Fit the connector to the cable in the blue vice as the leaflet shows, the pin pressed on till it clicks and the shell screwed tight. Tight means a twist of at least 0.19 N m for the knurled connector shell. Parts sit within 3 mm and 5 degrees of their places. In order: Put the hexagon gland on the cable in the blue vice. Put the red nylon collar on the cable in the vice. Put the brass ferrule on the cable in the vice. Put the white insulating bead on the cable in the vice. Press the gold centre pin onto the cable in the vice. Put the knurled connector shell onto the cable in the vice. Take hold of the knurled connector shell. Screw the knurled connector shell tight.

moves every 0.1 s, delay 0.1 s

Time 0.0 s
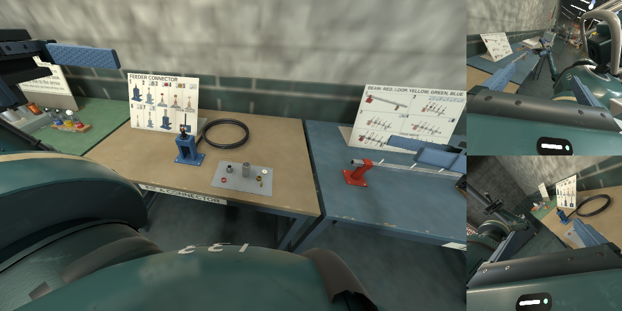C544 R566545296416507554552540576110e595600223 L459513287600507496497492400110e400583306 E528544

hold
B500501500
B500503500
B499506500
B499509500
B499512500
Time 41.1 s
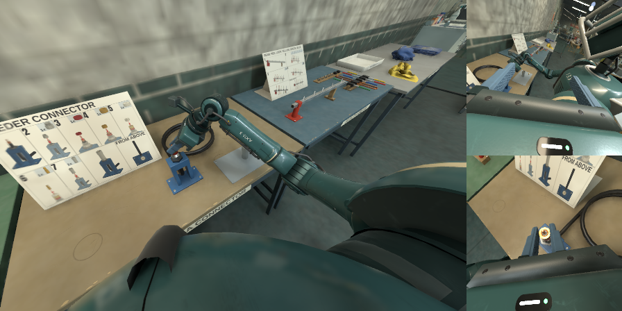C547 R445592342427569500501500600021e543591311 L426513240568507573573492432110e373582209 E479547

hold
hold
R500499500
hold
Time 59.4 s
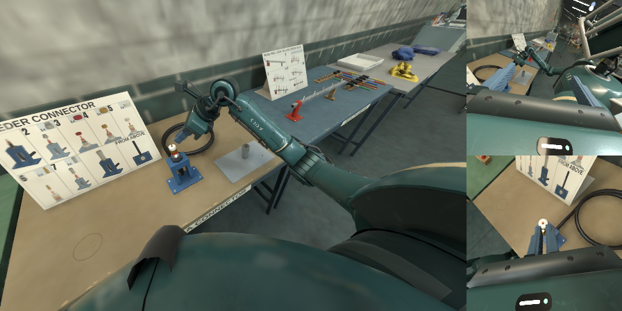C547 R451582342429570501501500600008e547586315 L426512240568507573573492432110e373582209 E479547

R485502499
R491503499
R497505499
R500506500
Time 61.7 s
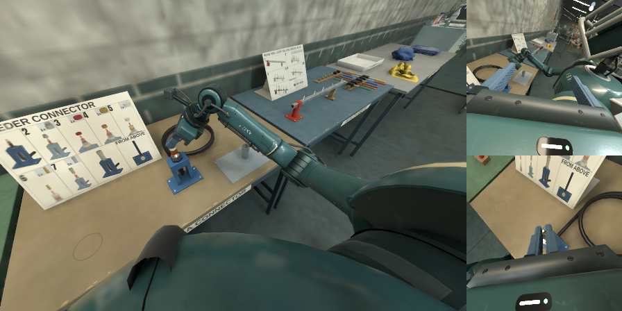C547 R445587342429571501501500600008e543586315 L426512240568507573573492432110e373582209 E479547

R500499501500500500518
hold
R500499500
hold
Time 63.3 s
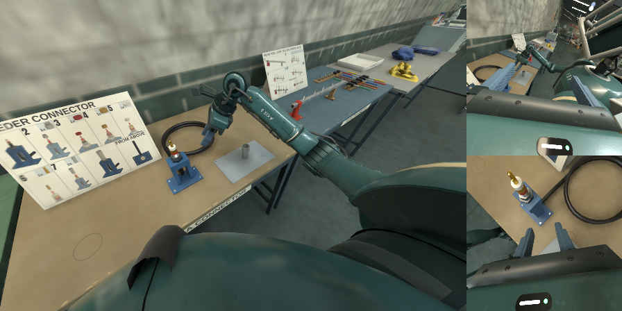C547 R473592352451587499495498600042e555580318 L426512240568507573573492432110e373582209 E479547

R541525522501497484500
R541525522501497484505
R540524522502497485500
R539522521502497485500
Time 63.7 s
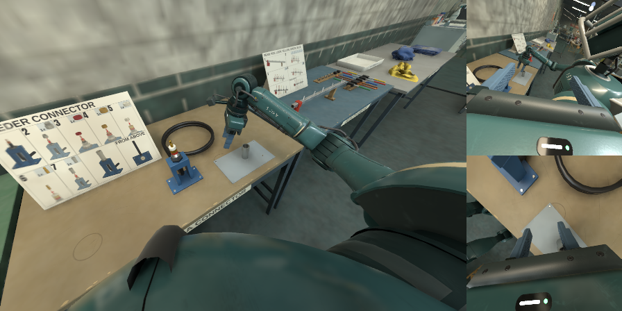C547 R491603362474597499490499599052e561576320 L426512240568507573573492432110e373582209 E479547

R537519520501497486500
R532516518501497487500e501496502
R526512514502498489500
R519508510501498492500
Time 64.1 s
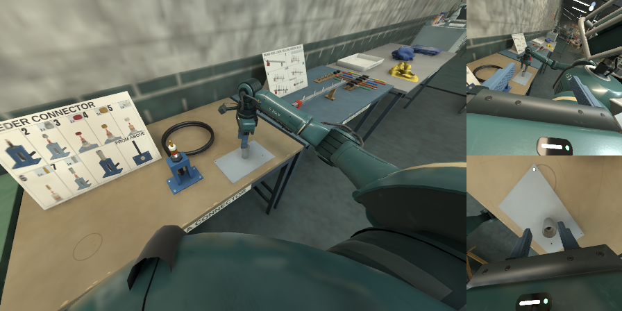C547 R507611370494600499485500599052e564573321 L426512240568507573573492432110e373582209 E479547

R511504506501499495500
hold
R500500500500500500500
hold
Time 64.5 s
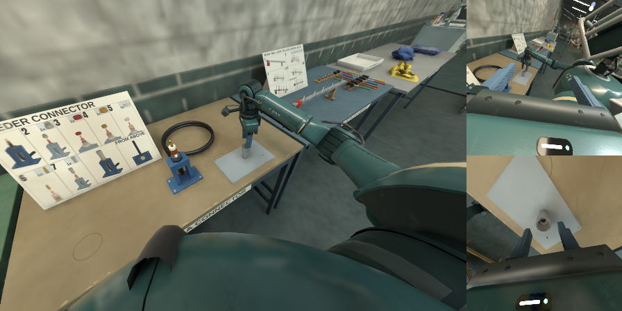C547 R511613372500600500484500599052e564572321 L426512240568507573573492432110e373582209 E479547

hold
R499502500500495500500
R499505499500489500500
R499506499500486500500
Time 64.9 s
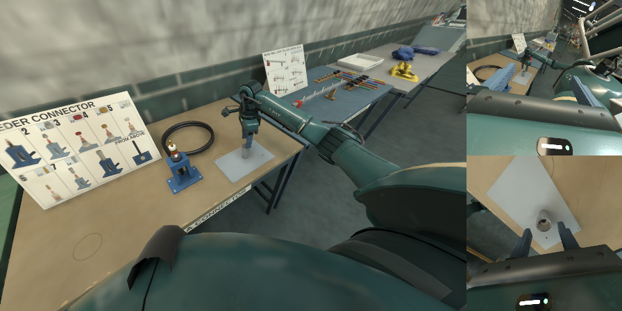C547 R511613372500600500478500598052e564572321 L426512240568507573573492432110e373582209 E479547

R500507500500484500500
R500509500500485500500
R500511499500489500500
R500515499500494500500
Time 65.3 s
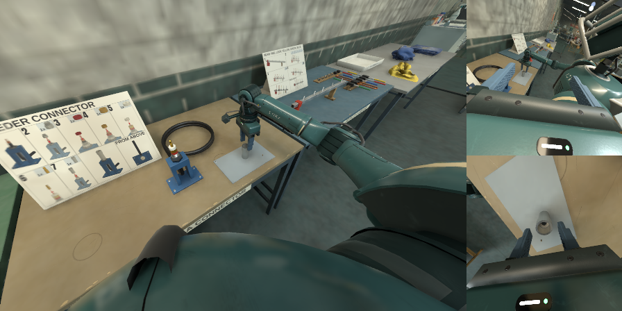C547 R511617372500600500457500590052e565572321 L426512240568507573573492432110e373582209 E479547

R500518500
R500516500
R500512500
R500506500
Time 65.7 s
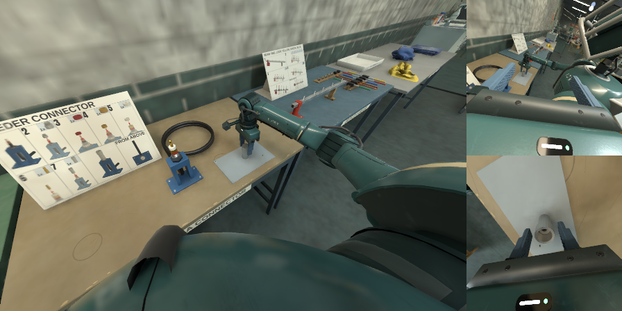C547 R511624372500600500454500589052e564574320 L426512240568507573573491432110e373582209 E479547

hold
hold
R500500500500500500460
R500500500500500500460
R500500500500500500460
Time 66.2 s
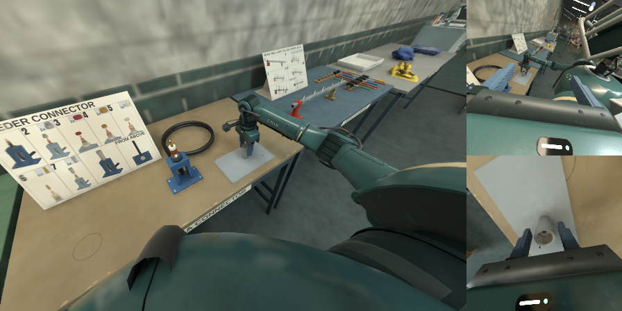C547 R511625372500600500454500589048e564575320 L426512240568507573573492432110e373582209 E479547

R500500500500500500460
R500500500500500500465
hold
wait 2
R500491500
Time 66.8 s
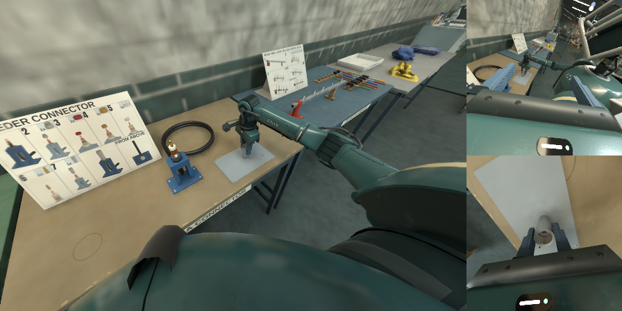C547 R511625372500600500454500589035e564575320 L426512240568507573573492432110e373582209 E479547

R500480500500499500500
R499467500500497500500
R497459499500495500500
R487455495500494500500
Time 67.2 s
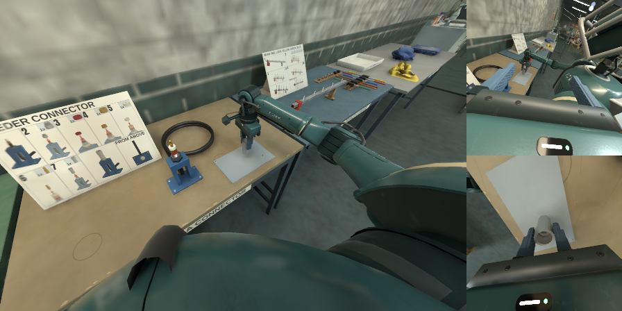C547 R510614371500600500451500587035e565571321 L426512240568507573573491432110e373582209 E479547

R477457490500493500500e490475511
R468462485500493500500e487467513
R464467483500494500500e483466512
R461470483500495500500e479466510
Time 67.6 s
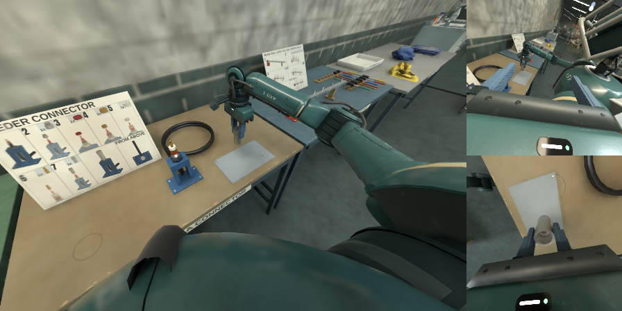C547 R499597367500600500443500582035e561561326 L426512240568507573573492432110e373582209 E479547

R460470482499495500500e474467508
R461470482499494500500e473469505
R461471483500494501500e470474503
R460472482500494501500e468473500 Le500500500
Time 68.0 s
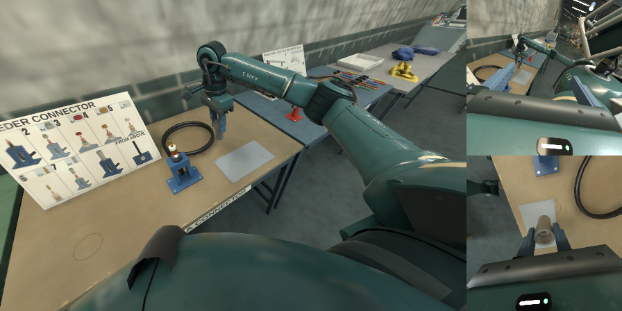C547 R482584359500600500436500577035e550546329 L426513240568507573573491432110e373582209 E479547

R459474482500494500500e466475497
R460477482501494500500
R461482482500495500500
R463487484500495501500
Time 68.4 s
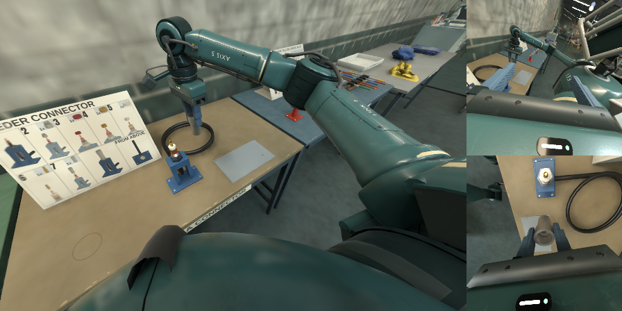C547 R464572351500600500429500570035e535536329 L426512240568507573573491432110e373581208 E479547

R466491485500495500500
R472494487500496500500
R478497490501497500500
R489499495
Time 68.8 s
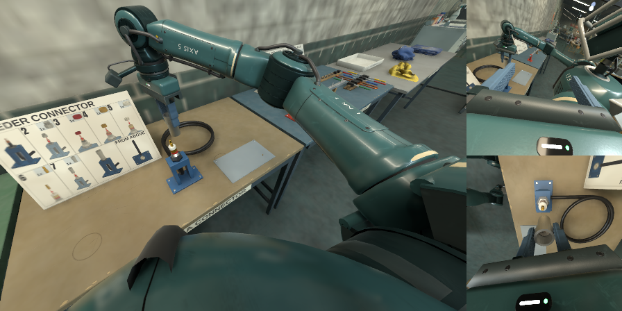C547 R450569345500600500425501566035e520532325 L426512240568507573573491432110e373581208 E479547

hold
R500500500
hold
hold
hold
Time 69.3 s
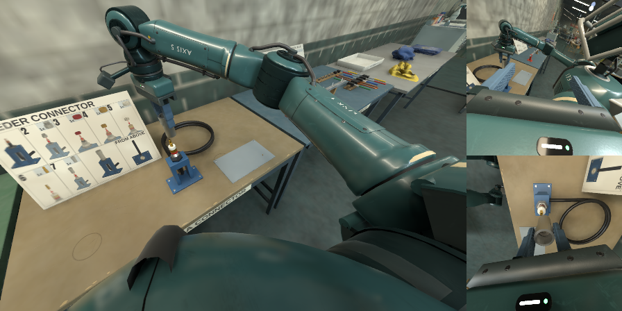C547 R448569344500600500424500565035e518532323 L426512240568507573573492432110e373581208 E479547

hold
R498501495499500500500
R495504490
R496510491
R498514496
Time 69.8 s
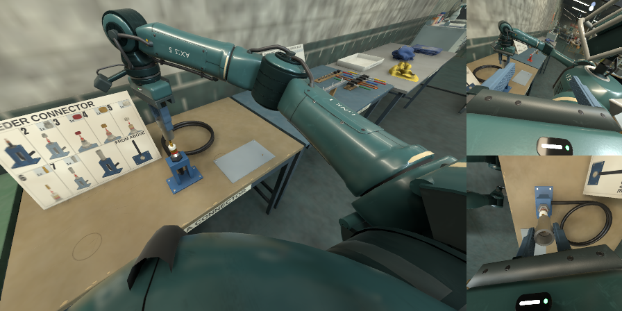C547 R446570342500600500424501565035e517532323 L426512240568507573573491432110e373581208 E479547

R500515499
R500513500
R500509500
R500504500500498500500
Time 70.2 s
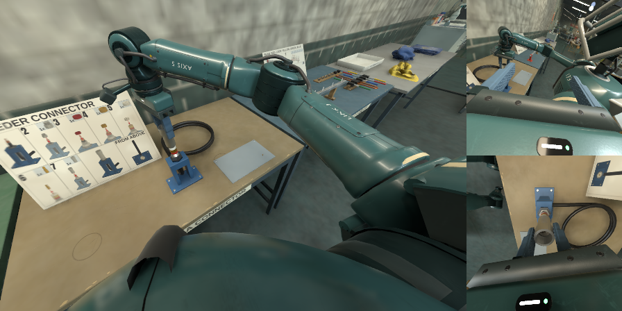C547 R446577341500600499424501565035e518536324 L426512240568507573573491432110e373581208 E479547

R500503500500492500500
R500503500500485500500
R500503500500482500500
R500504500500482500500
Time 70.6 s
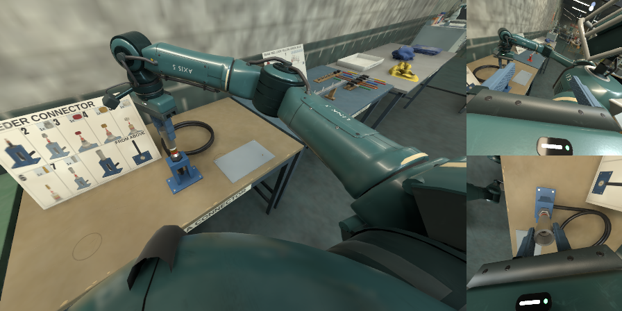C547 R446578341500600499415501552035e518537324 L426512240568507573573492432110e373581208 E479547

R500505500500481500500
R500503500500482500500
R500501500500490500500
R500500500500497500500
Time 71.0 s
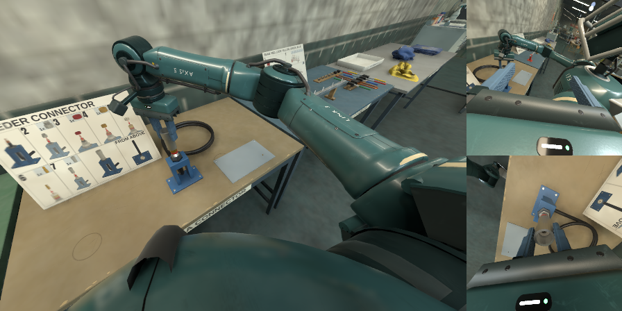C547 R446580341501600500404501528035e518537324 L426512240568507573573492432110e373581208 E479547

hold
hold
R500501500500492500500
R500502500500484500500
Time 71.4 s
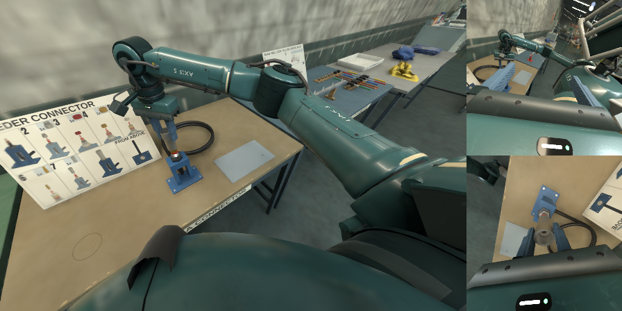C547 R446580341501600500403501526035e518537324 L426512240568507573573492432110e373581208 E479547

R500503500500482500500
R500505501500483500500
R500506501500486500500
R500508501500489500500
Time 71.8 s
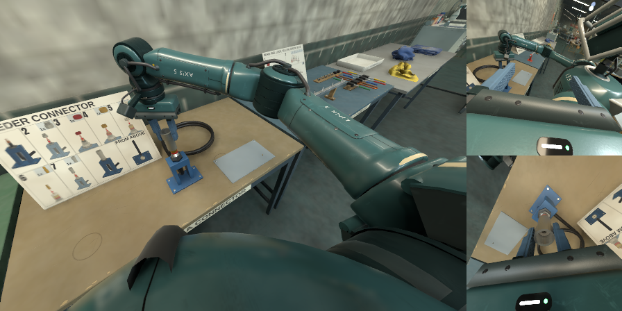C547 R446580341501600500400501500035e518537324 L426512240568507573573492432110e373581209 E479547

hold
hold
hold
R500503501500508500500
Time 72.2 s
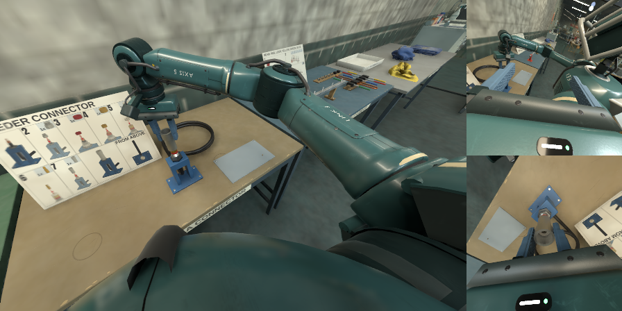C547 R446580341501600500400501493035e518537324 L426512240568507573573492432110e373581209 E479547

R500499501500516500500
R500498501500519500500
R500498500500520500500
R500500500500520500500
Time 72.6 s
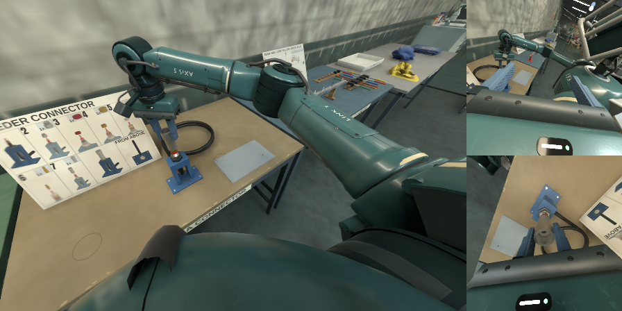C547 R446580341501600500401501515035e518537324 L426512240568507573573491432110e373581208 E479547

R500502500500519500500
R500501500500519501500
R500500499500516501500
R500500499500502500500
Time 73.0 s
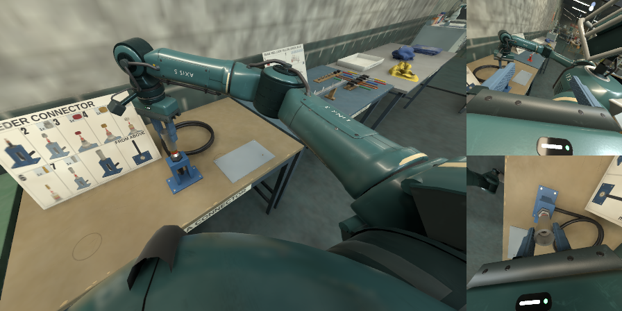C547 R446581341500600500410500544035e518537324 L426512240568507573573491432110e373581208 E479547

R500500500500488500500
R500499500500482500500
R501499501500481500500
R500500501500481500500
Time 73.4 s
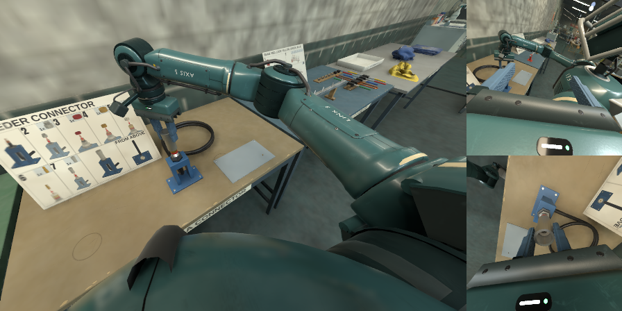C547 R446581341500600500404500528035e518537324 L426512240568507573573492432110e373581208 E479547

R499500500500481500500
R500501499500481499500
R500502499500482499500
R500503500500489500500
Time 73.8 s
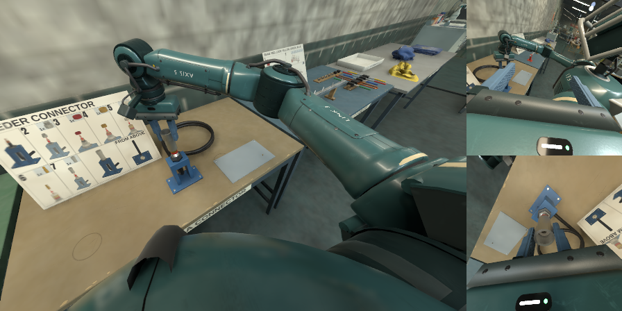C547 R446581341501600500400501499035e518537324 L426512240568507573573492432110e373581208 E479547

R500503500
hold
R500500500
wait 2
R500501500500496500500
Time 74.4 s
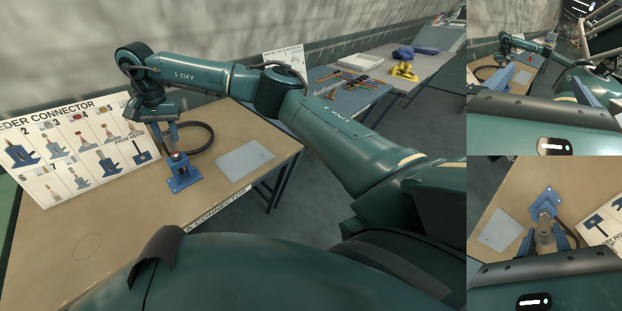C547 R446582341501600500400501493035e518538324 L426512240568507573573491432110e373581208 E479547

R500503500500492500500
R500503500500487500500
R500503500500483500500
R500503500500482500500
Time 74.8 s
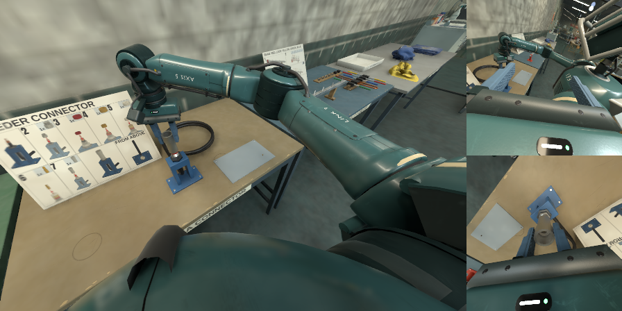C547 R446583341501600500402501481035e518538324 L426512240568507573573491432110e373581208 E479547

R500503500500483500500
R500501500500490500500
R500500500500497500500
hold
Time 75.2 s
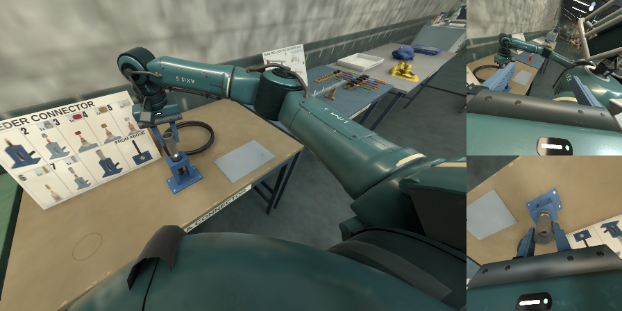C547 R446585341501600500409501459035e518539324 L426512240568507573573491432110e373581208 E479547

hold
R500501499500494500500
R500502499500487500500
R500502500500486500500
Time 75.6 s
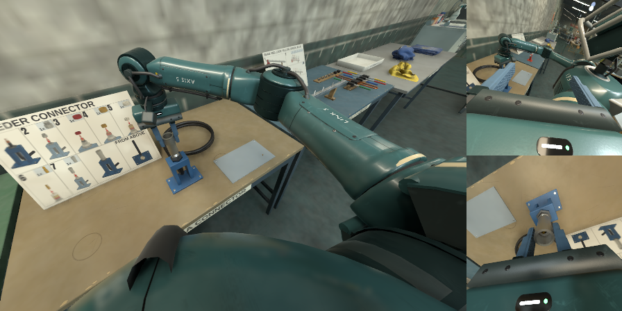C547 R446585341501600500412501453035e518539324 L426512240568507573573492432110e373581208 E479547

R500501500500486500500
R501500500500486500500
R501500499500486500500
R501500500500486500500
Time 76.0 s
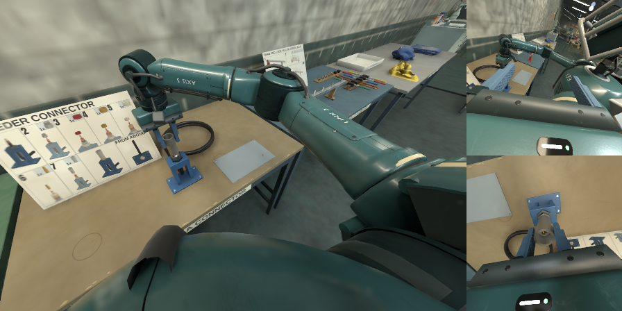C547 R446586341500600500424501435035e519539324 L426512240568507573573491432110e373581208 E479547

R500500501500486500500
R500499501500486500500
R499500500500486500500
R499501500500485500500
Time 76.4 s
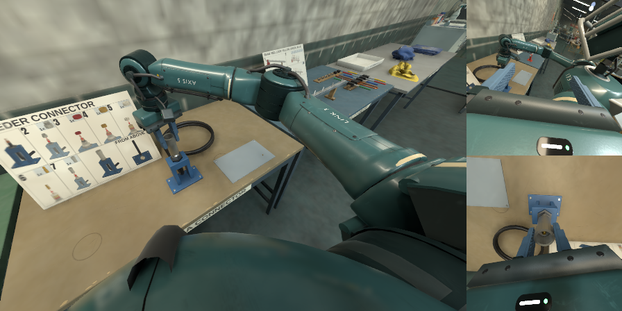C547 R446586341500600500440500420035e519539325 L426512240568507573573491432110e373581208 E479547

R500502499500486500500
R501503499500492500500
R500503500
R500502500
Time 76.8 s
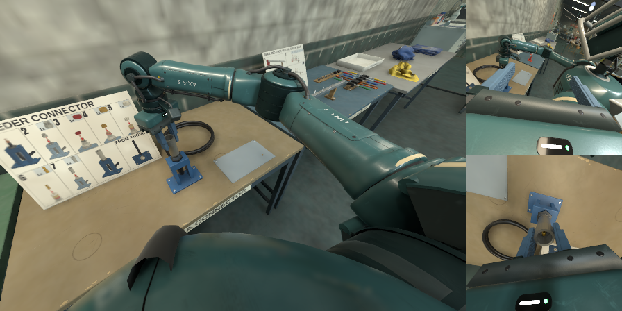C547 R446587341500600501454500411035e519539325 L426512240568507573573492432110e373581208 E479547

hold
hold
R500502500500523500500
R500502500500547500500
R499502500500555500500
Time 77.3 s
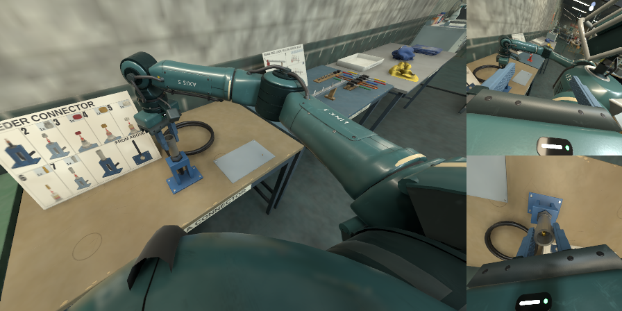C547 R446587341500600500442500418035e519540325 L426512240568507573573492432110e373581208 E479547

R499502500500555500500e498506499 Le501500500
R499502500500555500500
R500502500500556500500
R500502500500556500500
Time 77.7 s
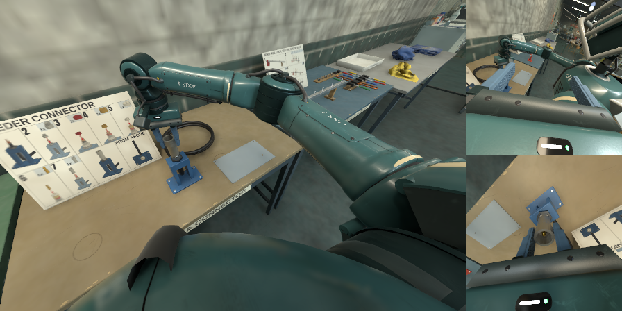C547 R446587341501600500401501487035e518541324 L426512240568507573573492432110e373582208 E479547

R500502500500555500500
R500502500500555500500
R500502500500556500500
R500502500500556500500
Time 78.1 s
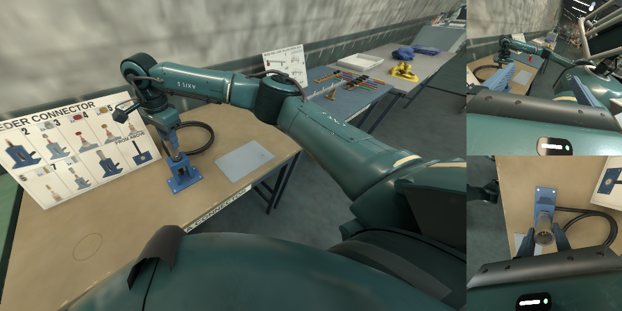C547 R446587341501600500424501565035e518542324 L426512240568507573573492432110e373582209 E479547

R500502500500555500500
R500502500500555501500
R500502500500556501500
R499502500500556500500
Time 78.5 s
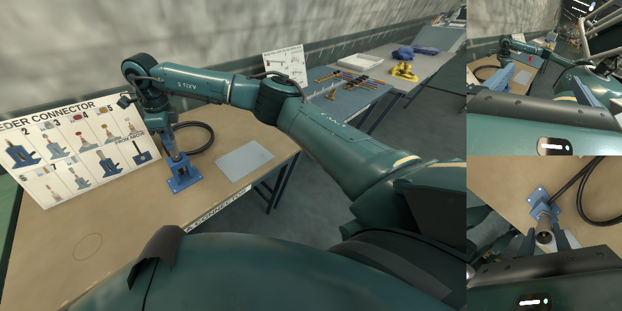C547 R446587341500600500496500600035e519542325 L426512240568507573573492432110e373582209 E479547

R499501500500556500500
R500501500500556500500e500506500
R500501500500555501500
R500501500500555501500
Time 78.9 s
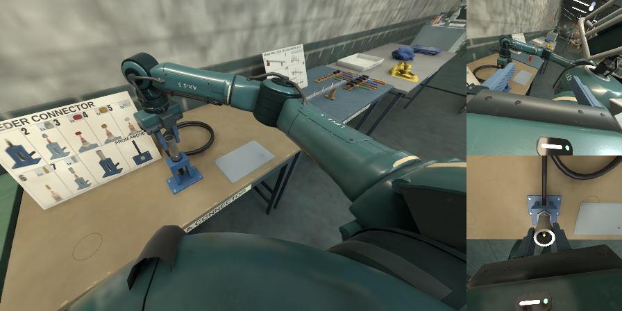C547 R446587341500600499573500569035e519543324 L426512240568507573573492432110e373581208 E479547

R499501500500555500500
R499501500500554500500
R499501500501554500500
R500501500501555501500
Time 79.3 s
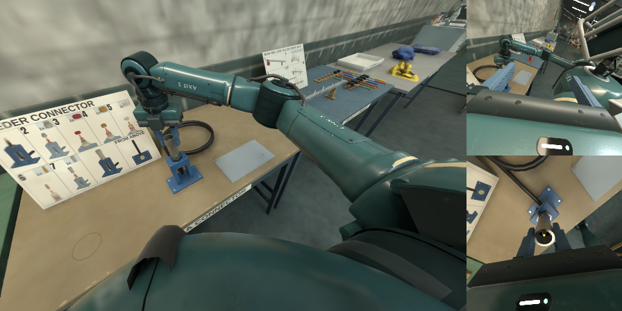C547 R446586341500600500600500493035e518544324 L426511240568507573573492432110e373581208 E479547

R500501500500555501500
R499501500500555500500e498507498
R499501500500551500500
R499501500500531500500
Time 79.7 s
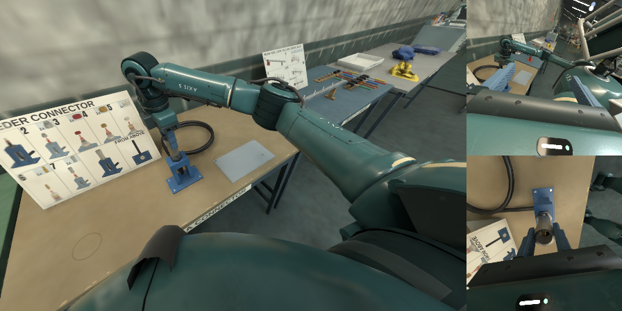C547 R446587341500600500561500421035e518546324 L426512240568507573573492432110e373581208 E479547

R500501500500511501500
hold
hold
R499501500500499500510
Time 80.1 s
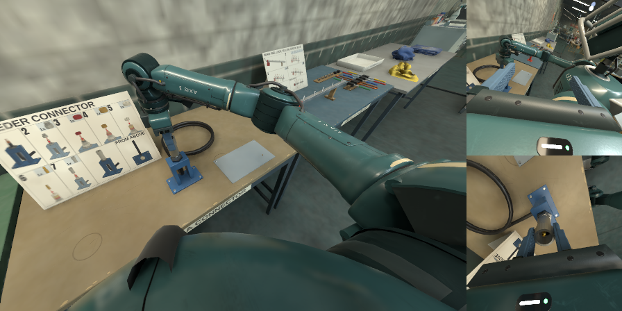C547 R446587341499600500536500407035e518547324 L426512240568507573573492432110e373582208 E479547

hold
hold
hold
R500500500500496500500
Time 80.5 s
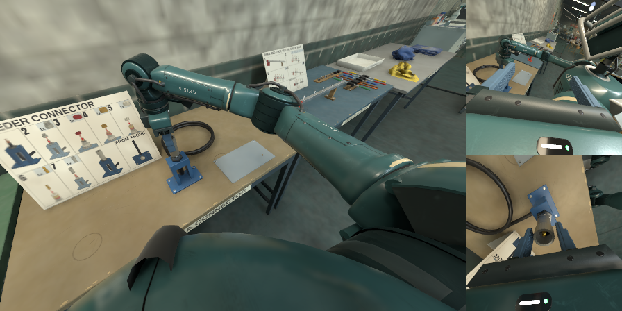C547 R446588341500600500537500407045e518548324 L426512240568507573573491432110e373581208 E479547

R500500500500477500500
R501500500500456500500
R501500500500447500500
R500500500500446500500
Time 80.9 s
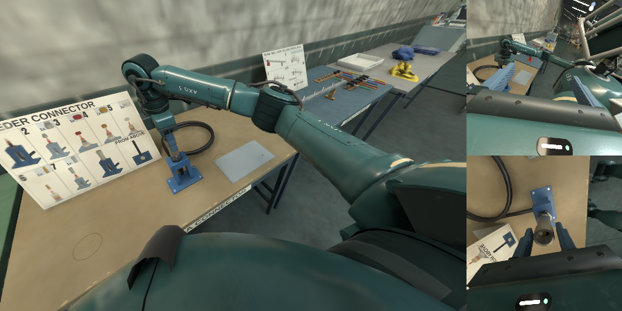C547 R446588341500600500566500425045e518547324 L426512240568507573573492432110e373581208 E479547

R500499500500445500500
R500500501500445500500
R500500501500446500500
R500500500500446500500
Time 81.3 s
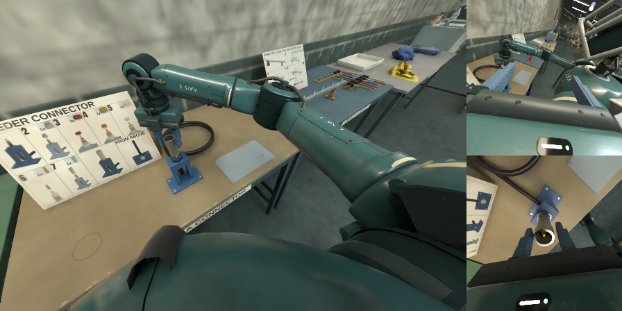C547 R446588341500600500600500499045e519545324 L426512240568507573573492432110e373581208 E479547

R500500500500445500500
R500500500500445500500
R500500500500446500500
R500500500500446500500
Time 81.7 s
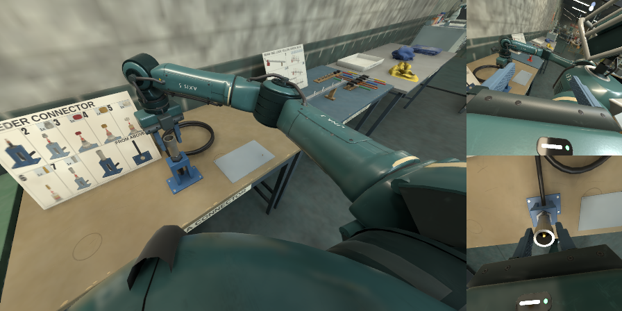C547 R446588341500600499568500573045e519543324 L426512240568507573573492432110e373581208 E479547

R500499501500445500500
R500499501500445500500
R500500500500446500500
R500500499500446500500
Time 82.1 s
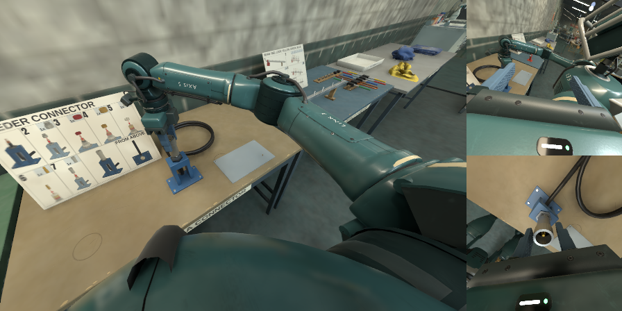C547 R446587341500600500491500600045e519542324 L426512240568507573573492432110e373581208 E479547

R500500500499445500500
R500500500499445500500
R499500500500446500500
R500500500500446500500
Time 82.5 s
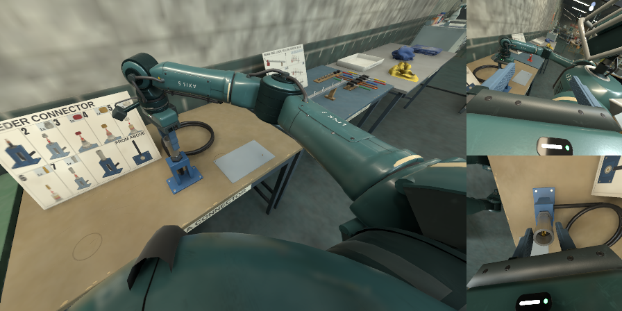C547 R446587341500600499420501560045e519541324 L426512240568507573573492432110e373581208 E479547

R500500500500445500500
R500500500500445500495
R500500499500445500500
R500500500500449500500
